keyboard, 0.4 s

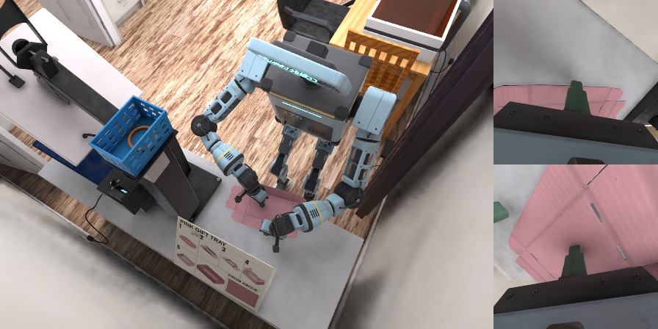R -5 1403 518, 29 93 -24, -66 37 65, 0. L 10 1385 375, -33 94 11, -89 -35 28, 0. Base. Camera 2178, -5 88 46, 100 6 0

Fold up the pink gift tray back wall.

L> a2 f18 s3
